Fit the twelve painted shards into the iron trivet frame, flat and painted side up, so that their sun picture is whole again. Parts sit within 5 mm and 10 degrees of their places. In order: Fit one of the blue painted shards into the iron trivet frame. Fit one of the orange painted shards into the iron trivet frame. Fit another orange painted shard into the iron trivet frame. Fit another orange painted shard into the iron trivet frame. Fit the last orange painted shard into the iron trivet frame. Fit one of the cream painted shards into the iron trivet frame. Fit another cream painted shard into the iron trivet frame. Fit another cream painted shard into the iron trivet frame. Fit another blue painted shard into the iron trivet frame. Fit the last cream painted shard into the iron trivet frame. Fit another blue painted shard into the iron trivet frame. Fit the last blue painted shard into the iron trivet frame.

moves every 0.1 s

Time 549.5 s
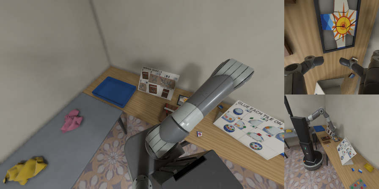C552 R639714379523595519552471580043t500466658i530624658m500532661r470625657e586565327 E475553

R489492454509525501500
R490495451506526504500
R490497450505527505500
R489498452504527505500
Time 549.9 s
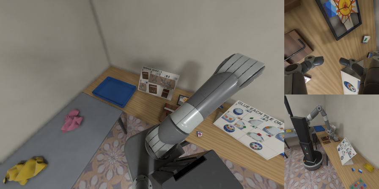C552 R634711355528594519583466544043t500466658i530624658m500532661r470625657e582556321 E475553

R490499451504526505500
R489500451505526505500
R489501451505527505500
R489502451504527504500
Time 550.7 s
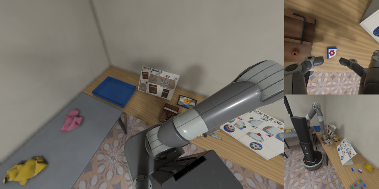C552 R626714315530595510592474471043t500466658i530624658m500532661r470625657e586551302 E475553

R496509486501505501500
R499506494500502500500
R500502498
hold
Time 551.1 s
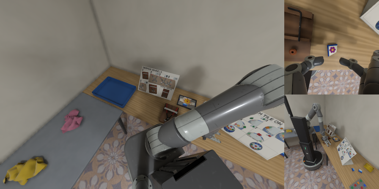C552 R625716312530595509591475468043t500466658i530624658m500532661r470625657e588553299 E475553

hold
R502502500499500502500
R504504501499500505500
R505506501498500507500
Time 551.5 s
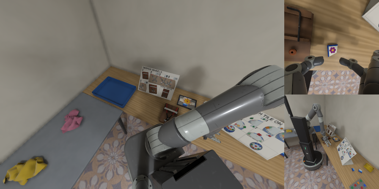C552 R627717312525596508592479468043t500466658i530624658m500532661r470625657e589553300 E475553

R506508501497500508500
R508513502497500511500
R509517502496500513500
R508517501496500512500
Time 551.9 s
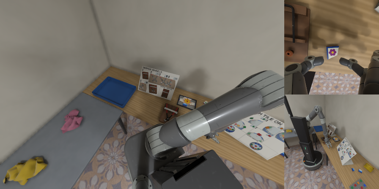C552 R629722313511599503595491469043t500466658i530624658m500532661r470625657e594559302 E475553

R506515502497500509500
R504513501498500506500
R502512500499500503500
R501509500
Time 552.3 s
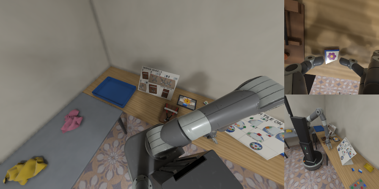C552 R631729313500600500595500469043t500466658i530624658m500532661r470625657e599566304 E475553

R500506500500500500500
hold
R500501500
R500500500
hold
Rt500506499m500495499
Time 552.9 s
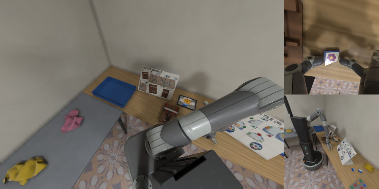C552 R631730313500600500595500469043t500466658i530624658m500532661r470625657e600568304 E475553

Rm500494499
Rt500506500
Rm500495500
Rt500503500m500495500
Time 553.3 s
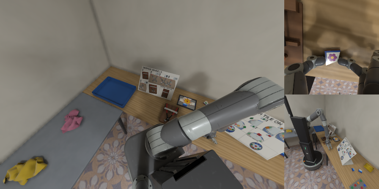C552 R631730313500600500595500469032t500471658i530624658m500527660r470625657e600568304 E475553

Rt500499499m500497499r500499501
Rt500503497i500498502m500491496r500494505
Rt500507496i500494505m500486493r500493506
R500499500t500509496i500490508m500486493r500492506
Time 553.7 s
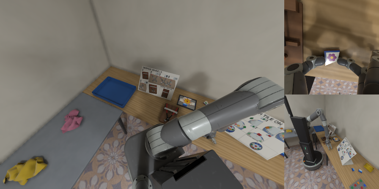C552 R631730313500600500595500469032t500470658i530620661m500526660r470619662e600568304 E475553

R500492501t500511496i500491507m500484493r500492506
R499483504i500492506r500492506
R498476511501500498500t500511495i500492505r500492505
R497474518502501495500i500493505r500492505
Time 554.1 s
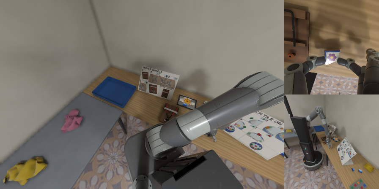C552 R630722317503600501595498469032t500471658i530609669m500526660r470609669e596562304 E475553

R495477526503501493500i500494504r500492505
R493481533504502492500i500495503r500492505
R493486538505502492500i500499500r500492505
R493490540506502492500i500499500r500494503
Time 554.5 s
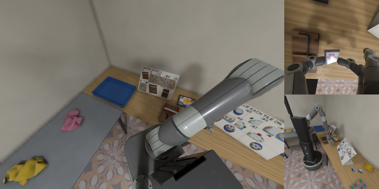C552 R628715332515599508593489466032t500471658i530604672m500526660r470600674e586555310 E475553

R492493543507502492500i500498501
R492494546507502493500i500495502
R492495550507503495500i500495502r500498501
R492496555508503497500i500496502r500497501
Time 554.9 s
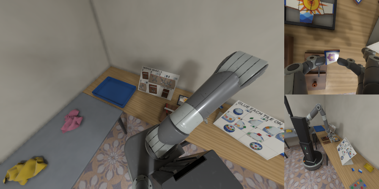C552 R625712350524596516591484461032t500471658i530600674m500526660r470597675e580554319 E475553

R491498558507502499500i500495502
R490499560505502502500
R491500560502503504500
R492501558500503506500
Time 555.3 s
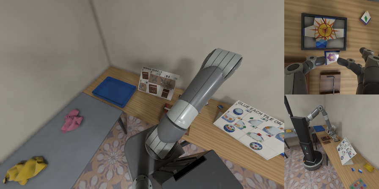C552 R620712380521595521589490455032t500471658i530595676m500526660r470594676e573557332 E475553

R492502554497502507500e482518535
R494502548495502507500e484521533
R495503543494502507500e486523531
R495504539494502507500e489527529
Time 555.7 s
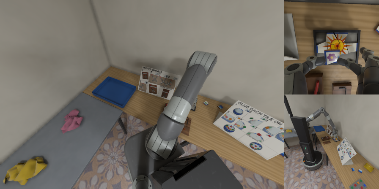C552 R617714401510599513588497453032t500471658i530595676m500526660r470594676e566567347 E475553

R496506535494502506500
R496508532493501506500
R497510528494501505500
R497513522495501504500
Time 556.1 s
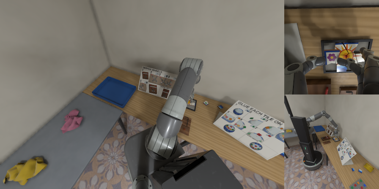C552 R615718414502600503587500451032t500471658i530595676m500526660r470594676e563581357 E475553

R498515514497500503500
R499514508499500501500
R500508503
hold
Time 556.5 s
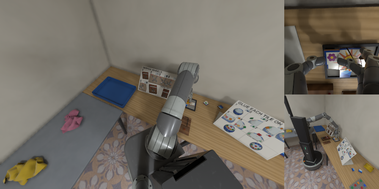C552 R615722417500600500587500450032t500471658i530595676m500526660r470594676e564590361 E475553

R499500500
hold
R500500500
hold
Ri500510495r500510495
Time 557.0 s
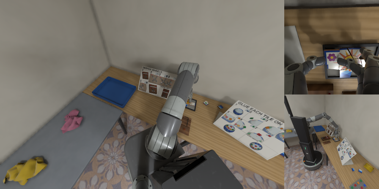C552 R615722417500600500587500450032t500471658i530595676m500526660r470594676e564589361 E475553

hold
Ri500510495r500510495
Ri500509494r500509494
Ri500509494r500509494
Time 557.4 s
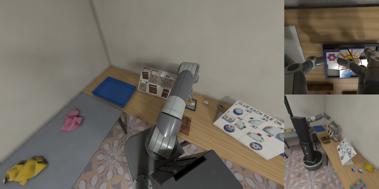C552 R615722417500600501587500450032t500471658i530605671m500526660r470605671e564589361 E475553

Ri500509494r500509494
Ri500509494r500509494
Ri500509493r500509494
hold
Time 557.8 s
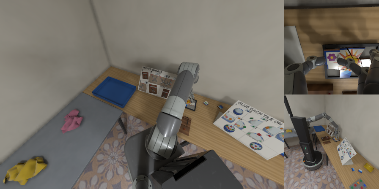C552 R615722417500600501587500451032t500471658i530616663m500526660r470616664e564589361 E475553

hold
R500503499500500501500
R499506499501500502500
R499507499
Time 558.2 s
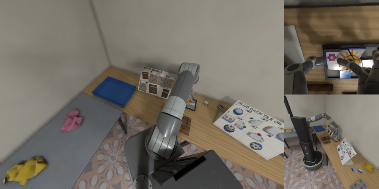C552 R615723417499600501587501451032t500471658i530621659m500526660r470621660e565590361 E475553

R500506499
R500505499
R501504499
R501502499
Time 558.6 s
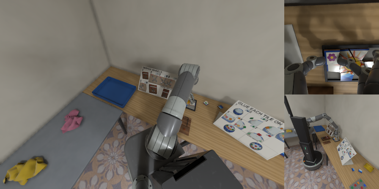C552 R614726417498600501587502451032t500471658i530621659m500526660r470621660e566592361 E475553

R500501499
R500501499
hold
hold
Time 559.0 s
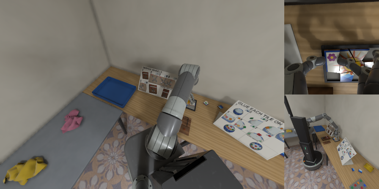C552 R615727416498600501587502451032t500471658i530621659m500526660r470621660e566592361 E475553

hold
Rt500505498i500501500m500492497r500503498
Rt500499500i500499500m500499500r500499500
Rt500498500i500499500m500501500r500499501
Rt500497500m500503500
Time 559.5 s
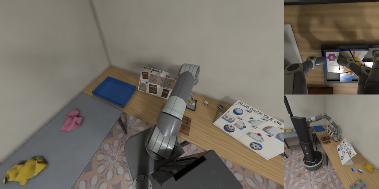C552 R615727416499600501587502451032t500470658i530620660m500526660r470619662e566592361 E475553

Rt500496500m500505500
Rt500496500
Ri500502499m500503500r500502498
Rt500499500i500501500r500503497
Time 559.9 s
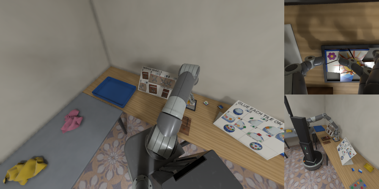C552 R615727416499600501587502451041t500466658i530622658m500531660r470620661e566592361 E475553

Ri500501500
Ri500502499r500505496
hold
Rr500503497
Rr500501499
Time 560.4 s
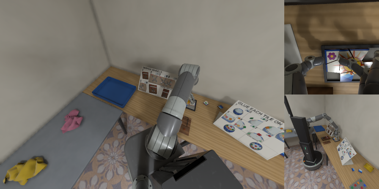C552 R615727416499600501587502451042t500466658i530625657m500531660r470624658e566592361 E475553

Rr500501499
Rt500501500
R500496499t500498500m500502500
R500489497
R499482493502499498500
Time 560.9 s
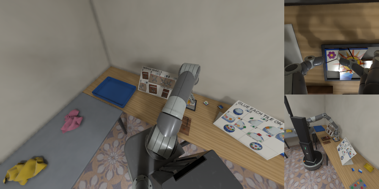C552 R615725416499600501587502450044t500465658i530624657m500532660r470625657e565590360 E475553

R498477486506498495500
R497476479509496493500
R496477474511493490500
R492479470511491488500
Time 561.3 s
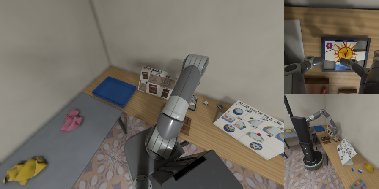C552 R614715408509598515590498457045t500464658i530624657m500533660r470625657e563571351 E475553

R489479466509488487500
R486479462505484489500
R481479459500480491500
R477479459496476492500
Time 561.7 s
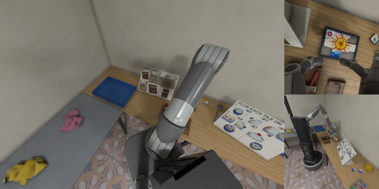C552 R609706394520594526596487475045t500464658i530624657m500533660r470625657e563553335 E475553

R473480462493473493500
R473483470492474495500
R477487478493476496500
R484490486495481496500
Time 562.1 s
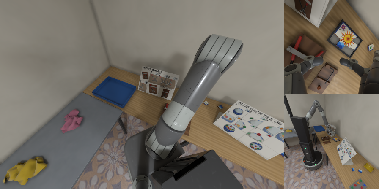C552 R598697379520594527596475516045t500464658i530624657m500533660r470625657e557543325 E475553

R491491492496487497500
R495494497497493499500
R498498499
hold
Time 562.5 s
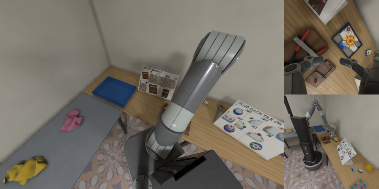C552 R594694375519595525590473533045t500464658i530624657m500533660r470625657e554540322 E475553

hold
hold
B498500503
B492500511
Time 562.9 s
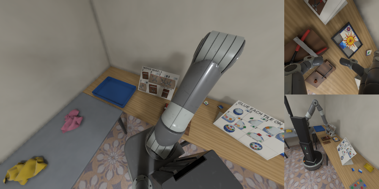C552 R594694375519595525590473533045t500464658i530624657m500533660r470625657e554540322 E475553

B483500522
R500499499 B474499532
B466499543
B459498551
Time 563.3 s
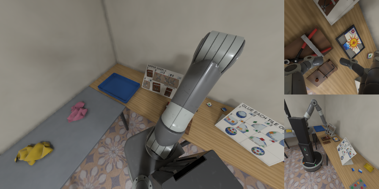C552 R594694375519595525591473533045t500464658i530624657m500533660r470625657e554540322 E475553

B453498560
R499500499 B447497566
B444496571
R500500500500499500500 B441496574
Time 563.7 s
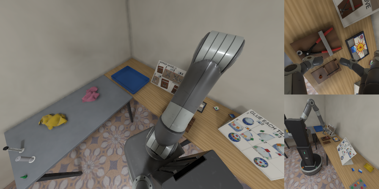C552 R593694375519595525591473533045t500464658i530624657m500533660r470625657e554540322 E475553

B440496574
B440496575
R500500500 B442496573
B445496569
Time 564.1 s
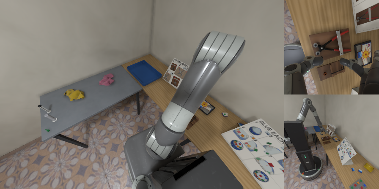C552 R594694375519595525590473534045t500464658i530624657m500533660r470625657e554540322 E475553

B450497563
B456497555
B462498548
R500500501 B470498537
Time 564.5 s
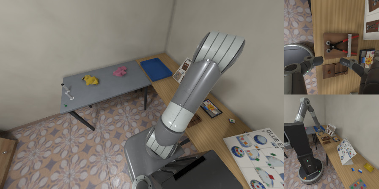C552 R593694376519595525590473534045t500464658i530624657m500533660r470625657e554540323 E475553

R501500500 B478499527
B486499516
R501500500500501500500
B495499495
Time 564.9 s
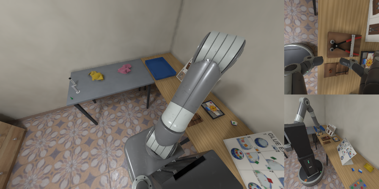C552 R594694375519595525590473533045t500464658i530624657m500533660r470625657e554540323 E475553

B487499485
B478500473
R502499497 B470500460
B462501450
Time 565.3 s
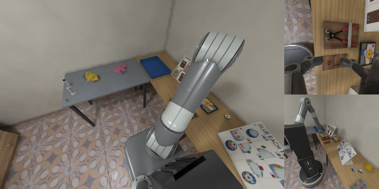C552 R594694375519595525591473533045t500464658i530624657m500533660r470625657e554540322 E475553

R500500500 B455502440
B449503433
R501500498 B444504428
B441504424
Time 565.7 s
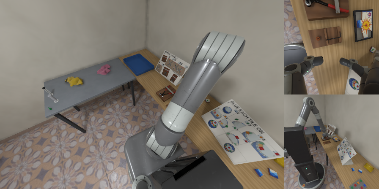C552 R594694375519595525591473533045t500464658i530624657m500533660r470625657e554540322 E475553

B438505421
B437505419
B437505421
B438505424
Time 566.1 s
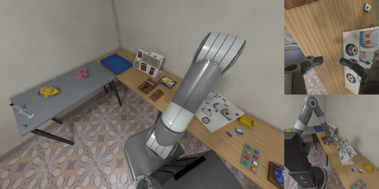C552 R594694375519595525591473533045t500464658i530624657m500533660r470625657e554540322 E475553

B440505427
B444505433
B450504440
B456503449
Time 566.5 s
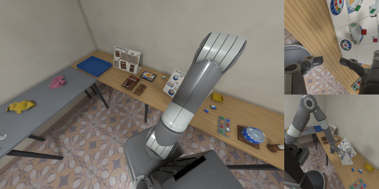C552 R594694375519595525591473533045t500464658i530624657m500533660r470625657e554540322 E475553

B463503457
R499500501 B470502466
B479502477
R498500502 B488502487
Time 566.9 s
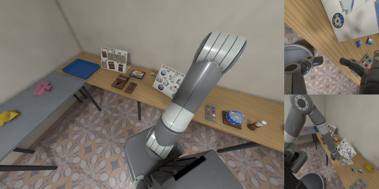C552 R594694375519595526591473533045t500464658i530624657m500533660r470625657e554540322 E475553

R498500502 B497501494
B507501491
B517501477
B527500461
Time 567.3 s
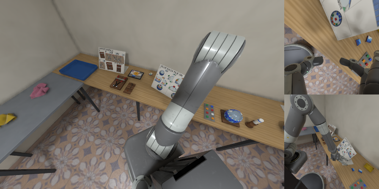C552 R594694376519595525591473533045t500464658i530624657m500533660r470625657e554540323 E475553

B536499447
R501500500 B544498438
B551498431
B555497425
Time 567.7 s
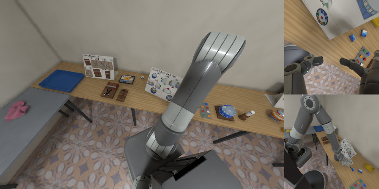C552 R594694375519595525590473533045t500464658i530624657m500533660r470625657e554540322 E475553

B557496420
B558496421
B557496424
R500500500 B554496427
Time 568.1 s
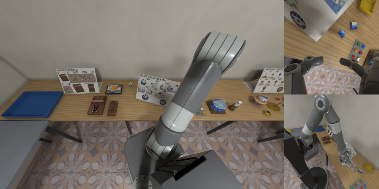C552 R594694375519595525590473533045t500464658i530624657m500533660r470625657e555540322 E475553

B549496434
R501500499 B542497445
B534497457
B525498469
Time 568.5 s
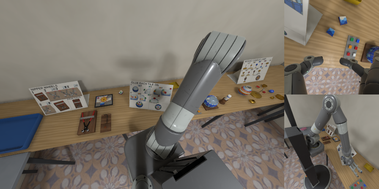C552 R594694375519595525591473533045t500464658i530624657m500533660r470625657e555540322 E475553

R500500500 B514498484
R499500500
hold
hold
